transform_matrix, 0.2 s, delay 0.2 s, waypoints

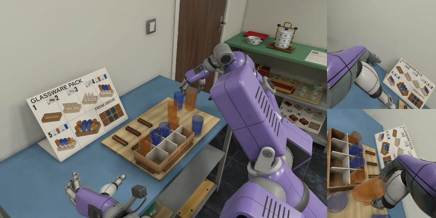R 498 -290 253, 19 -22 -96, 75 66 0, 50, tips 15 13 124, 24 78 125, 6 78 125, -10 41 57. L 484 338 317, 52 -79 -33, -84 -54 -5, 96, tips 15 12 123, 21 -106 124, 4 -106 125, -13 -107 122. Base. Camera 152 630 815, 39 -73 -56, -87 -49 3
right matrix: -0.633 0.750 0.190 0.498 0.718 0.661 -0.220 -0.290 -0.290 -0.002 -0.957 0.253; gripper: 0.050; thumb: 0.015 0.013 0.124; index: 0.024 0.078 0.125; middle: 0.006 0.078 0.125; ring: -0.010 0.041 0.057
left matrix: 0.138 -0.842 0.522 0.484 -0.299 -0.538 -0.788 0.338 0.944 -0.048 -0.326 0.317; gripper: 0.096; thumb: 0.015 0.012 0.123; index: 0.021 -0.106 0.124; middle: 0.004 -0.106 0.125; ring: -0.013 -0.107 0.122
base: 0.000 0.000 0.000

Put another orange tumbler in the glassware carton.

right matrix: -0.633 0.751 0.190 0.484 0.717 0.660 -0.224 -0.222 -0.294 -0.006 -0.956 0.248; gripper: 0.036; thumb: 0.016 0.028 0.122; index: 0.023 0.070 0.124; middle: 0.006 0.070 0.123; ring: -0.010 0.042 0.057
